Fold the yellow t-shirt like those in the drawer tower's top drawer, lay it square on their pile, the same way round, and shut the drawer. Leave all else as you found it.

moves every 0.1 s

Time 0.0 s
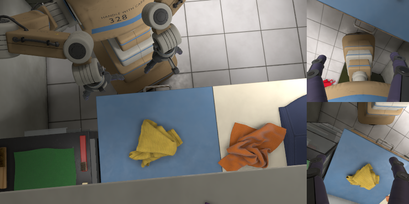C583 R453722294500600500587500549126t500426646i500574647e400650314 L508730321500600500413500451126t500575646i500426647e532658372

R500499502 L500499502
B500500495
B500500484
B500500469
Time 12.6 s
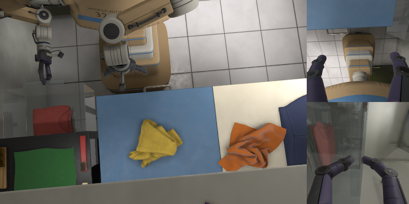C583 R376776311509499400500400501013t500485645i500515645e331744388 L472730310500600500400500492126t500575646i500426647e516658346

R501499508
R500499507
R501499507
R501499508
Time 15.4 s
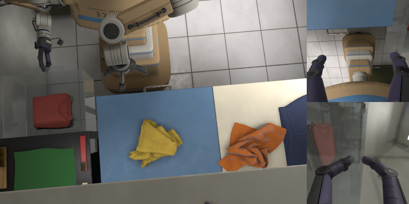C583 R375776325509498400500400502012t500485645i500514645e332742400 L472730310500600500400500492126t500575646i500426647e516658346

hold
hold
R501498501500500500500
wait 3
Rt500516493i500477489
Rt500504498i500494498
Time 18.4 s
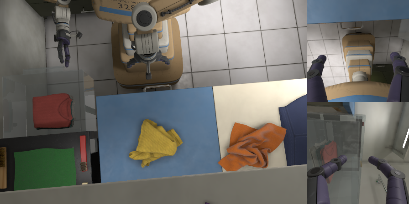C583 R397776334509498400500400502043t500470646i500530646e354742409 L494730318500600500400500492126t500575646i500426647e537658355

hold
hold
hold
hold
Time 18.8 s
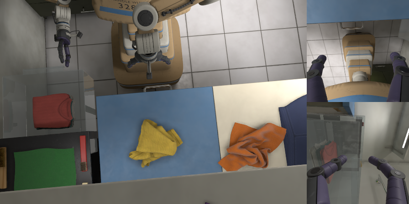C583 R397776334509498400500400502043t500470646i500530646e354742409 L494730318500600500400500492126t500575646i500426647e538658355

hold
R501498501
R501494501e501495505 L501495502e498496502
R501487501e501487509 L501487502e498487503
R501480501e502479510 L501479502e497479504
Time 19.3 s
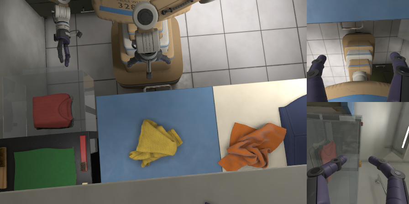C583 R397774334509498400500400502043t500470646i500530646e354739411 L494727319500600500400500492126t500575646i500426647e538656356

R501474501e501475509 L501474501e497475506
R501472501e499474507 L501473501e496475507
R501474501e500476506 L501475501e497477505
R500475501e501477507 L501476501e497478504
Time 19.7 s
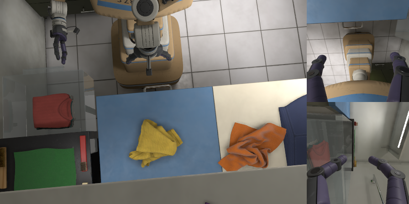C583 R397763334509498400500400502043t500470646i500530646e354728415 L494717319500600500400500492126t500575646i500426647e537645358

R501478501e502478507 L501479501e498479502
R501480501e502479508 L501480501e499479502
R501482501e504480510 L501482501e500479501
R501488502e505486511 L501489501e500485499
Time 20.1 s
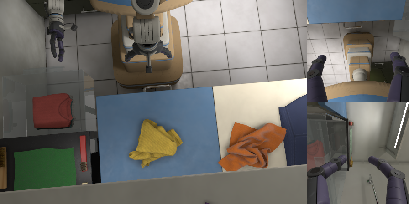C583 R397755334509498400500400502043t500470646i500530646e356719419 L494708318500600500400500492126t500575646i500426647e537635359

R501495501e504494508 Le500494499
hold
hold
hold
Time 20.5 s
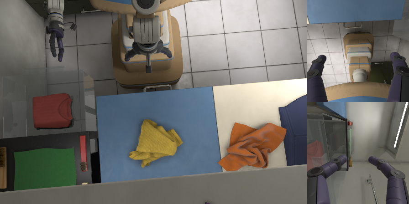C583 R397754334509498400500400502043t500470646i500530646e357718421 L494708318500600500400500492126t500575646i500426647e537634359

hold
R502497489501500501500t500488500i500512500
R503495475502500502500t500476500i500524500
R505494461503500503500t500465500i500534500
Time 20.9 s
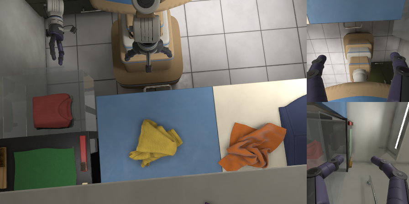C583 R398753329509499400501400501064t500459646i500539647e356719418 L494707318500600500400500492126t500575646i500426647e537633359

R505494452503500504500t500466500i500531501
R506493447504499504500t500479499i500524499
R506493449504499504500t500491499
R505492450504499505500i500505499
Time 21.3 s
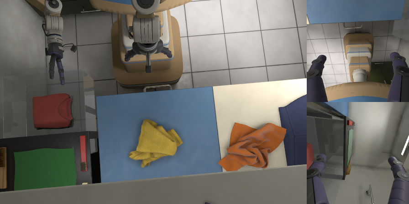C583 R400751306509504401507400496126t500426646i500573647e356724406 L494707318500600500400500492126t500575646i500426647e537633359

R504493453505500504500t500499500
R504493455505500504500
R504495459505499504500
R503495464504499505500
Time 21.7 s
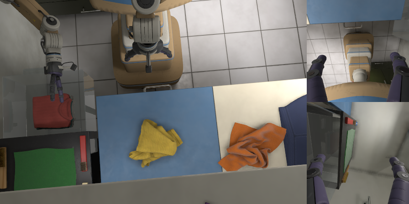C583 R401750286509511401513401491126t500425646i500574646e357729394 L494707318500600500400500492126t500575646i500426647e537633359

R502495469504499505500
R502495475505499504500
R502496482505499504500
R501497490505498505500
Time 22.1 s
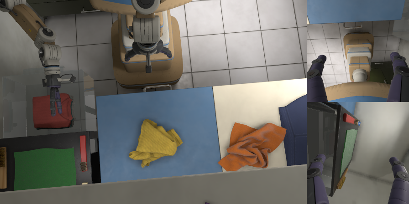C583 R401748274509517402520403485126t500425646i500574646e358729385 L494707318500600500400500492126t500575646i500426647e537633359

R500497496505496506500
R500497499506494506500
R499497500508492507500
R498497501509491508500
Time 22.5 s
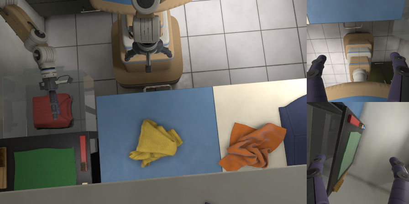C583 R401748273515527405530407478126t500425646i500574646e353720382 L494707318500600500400500492126t500575646i500426647e537633359

R498497501508491508500
R499497501508491508500 L502499502
R498498501508491508500
R497498501509491508500
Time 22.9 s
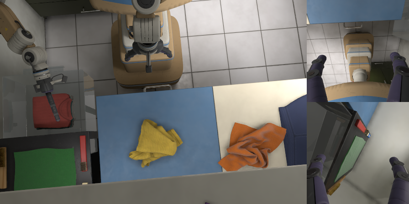C583 R400748273522540411544415472126t500425646i500574646e349708379 L494707318500600500400500492126t500575646i500426647e537633359

R498497501509491508500
R498497502508491508500
R497497502508491508500
R497497502508492508500
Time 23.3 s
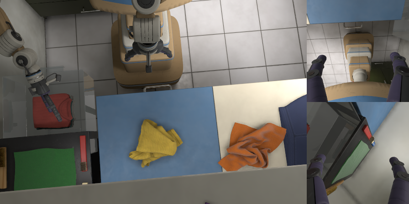C583 R399748273528554420558424469126t500425646i500574646e348704376 L494707318500600500400500492126t500575646i500426647e537633359

R498498502509492508500
R498498502509491508500
R497497502508491508500
R497498502508492508500
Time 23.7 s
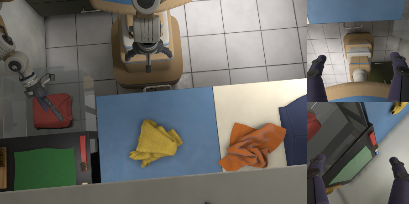C583 R397748274530566431570435469126t500425646i500574646e350704370 L494707318500600500400500492126t500575646i500426647e537633359

R497498503508492508500
R496498503508491508500
R496498504509491508500
R497498504509492508500e510494477
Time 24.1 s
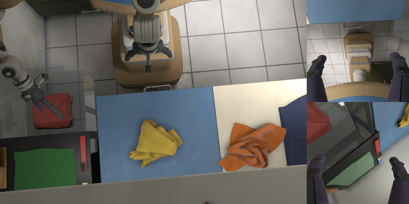C583 R395748275530577444580448471126t500425646i500574646e354704362 L494707318500600500400500492126t500575646i500426647e537633359

R497498504508492509500e509488478
R496498504508491509500e510487478
R497498505508491508500e510487480
R497498506508492508500e510485481
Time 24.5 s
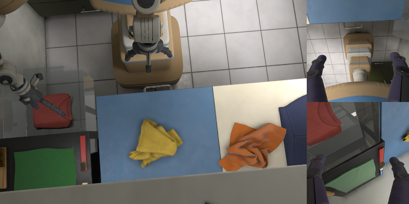C583 R393749276527586458589461477126t500425646i500574646e357699354 L494707318500600500400500492126t500575646i500426647e537633359

R496498507508492508500e508478484
R495498507508492508500e508474484
R495498507508492509500e510474484
R496499507508492509500e511474485
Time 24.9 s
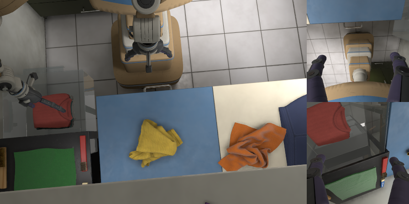C583 R391749279521594472595474485126t500425646i500574646e360688348 L494707318500600500400500492126t500575646i500426647e538633359

R496499508508491508500e513474487
R495499510508491508500e514478487
R494499510508492508500e515480487
R494499511508492508500e516482487
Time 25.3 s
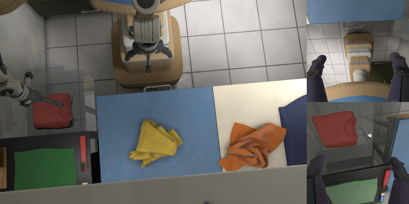C583 R388749283513598485599487495126t500425646i500574646e365678343 L494707318500600500400500492126t500575646i500426647e537633359

R495499511508492508500e516483488
R496499511507493508500e516484489
R496499510506493507500e514488491
R497499508505495505500e512492492
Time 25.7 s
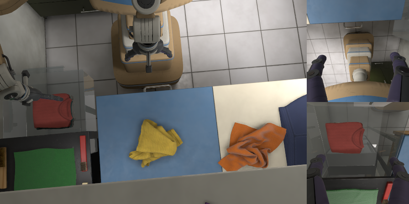C583 R385750287503600497600497506126t500425646i500574646e370672340 L494707318500600500400500492126t500575646i500426647e537633359

R498499506503497504500e509494494
R500499504
R501499503501499501500
hold
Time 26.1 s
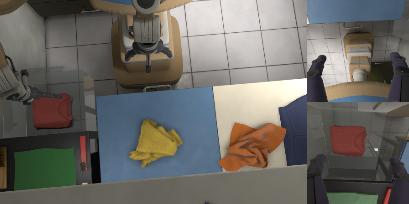C583 R384750289500600500600500509126t500425646i500574646e372670339 L494707318500600500400500492126t500575646i500426647e537633359

R501499501500500500500
hold
R501498502 B504501500
B510503500
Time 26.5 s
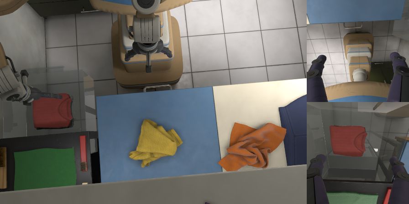C583 R384750288500600500600500509126t500425646i500574646e372670338 L494707318500600500400500492126t500575646i500426647e538633359

B516505500
B523507500
B529509500
B533510500
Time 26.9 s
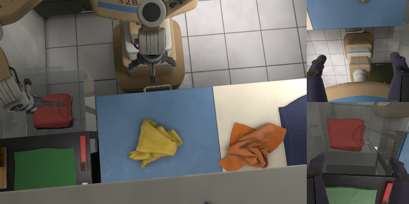C583 R388750279500600500600500509126t500425646i500574646e376670329 L498708308500600500400500492126t500575646i500426647e541633349

B538511500
B541512500
B542512500
B542512500
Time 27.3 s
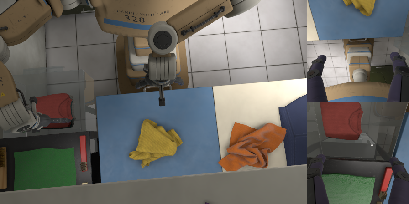C583 R394750262500600500600500509126t500425646i500574646e382670312 L504708292500600500400500492126t500575646i500426647e547633333

B542512500
B540512500
B537511500
B532509500
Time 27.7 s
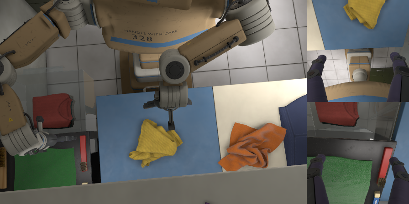C583 R401750245500600500600500509126t500425646i500574646e388670296 L511708275500600500400500492126t500575646i500426647e554633316

B527508500
B520506500
B513504500
B507502500
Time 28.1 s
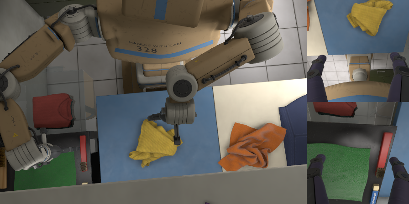C583 R404750236500600500600500509126t500425646i500574646e391670287 L514707266500600500400500492126t500575646i500426647e557633307

hold
hold
hold
hold
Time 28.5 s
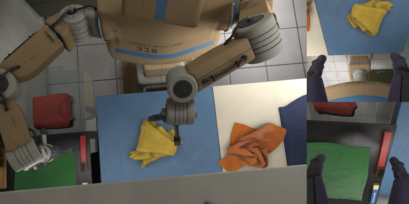C583 R404750236500600500600500509126t500425646i500574646e392670286 L514707266500600500400500492126t500575646i500426647e557633307

R503496501498497500500t500502500i500497500 L502501501500498501500t500498500i500502500
R505494502496493501500t500512500i500488500 L501503502500497501500t500488500i500512500
R506492504495489501500t500512500i500488500 L501505504499495502500t500488500i500512500
R507491504494486500500t500511500i500489500e492495509 L502508504499493502500t500490500i500511500
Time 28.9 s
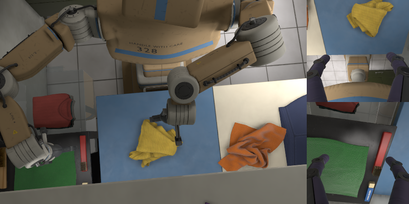C583 R405748236499600495598502518112t500435646i500564647e389669289 L514709266499600500401499488112t500565646i500436647e560634305

R509491503493485500500t500507500i500489500 L502508503500493503500t500493500i500511500
R509492503493486501500t500506500i500489500 L501508503500493503500t500494500i500511500
R509492503493486501500t500505500i500489500 L501508503499493503500t500495500i500511500
R509493504493485501500t500506500i500489500 L501508503499493503500t500494500i500511500
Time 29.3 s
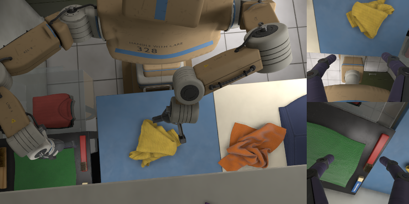C583 R409745237500599485592506539091t500444646i500552647e385668294 L514713267495600499403495477091t500556646i500448647e565636301

R510493504493485500500t500507500i500489500 L500508503500493503500t500493500i500511500
R510494503493486500500t500508500i500488500 L500508504500493502500t500492500i500511500
R510495503493485501500t500508500i500488500 L501508504499493502500t500492500i500512500
R510495503493485501500t500508500i500488500 L501509503499493503500t500492500i500512500
